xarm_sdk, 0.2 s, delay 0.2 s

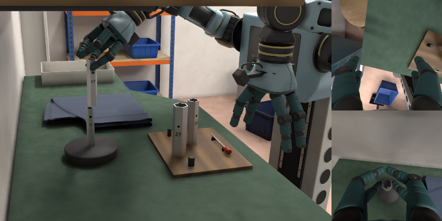R 687 -37 249, 74 -9 -66, -13 -99 -1, 1, tips 19 -11 130, 19 6 129, -19 17 131, -19 -17 131. L 486 335 165, 0 0 -100, 0 -100 0, 112, tips 19 66 131, 19 -66 131, -19 -66 131, -19 66 131. Camera 1014 790 436, -52 -79 -33, -84 54 3
right.set_servo_cartesian([686.7, -36.8, 249.0, -178.9, -48.6, -8.5])
right.set_gripper_position(9)
right.move_thumb(18.6, -11.0, 129.8)
right.move_index(18.6, 6.4, 129.0)
right.move_middle(-18.6, 16.6, 131.1)
right.move_ring(-18.6, -16.5, 130.9)
left.set_servo_cartesian([486.5, 334.7, 164.6, 179.9, 0.1, 0.0])
left.set_gripper_position(850)
left.move_thumb(18.6, 66.1, 131.0)
left.move_index(18.6, -66.1, 131.0)
left.move_middle(-18.6, -66.1, 131.0)
left.move_ring(-18.6, 66.1, 131.0)

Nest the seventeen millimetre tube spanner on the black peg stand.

right.set_servo_cartesian([697.9, -47.9, 246.6, -179.9, -48.8, -14.0])
right.set_gripper_position(0)
right.move_thumb(18.6, -7.8, 128.8)
right.move_index(18.6, 2.1, 127.4)
right.move_middle(-18.6, 5.8, 127.4)
right.move_ring(-18.6, -5.7, 127.2)
left.set_servo_cartesian([486.2, 334.5, 164.8, 179.9, 0.1, 0.2])
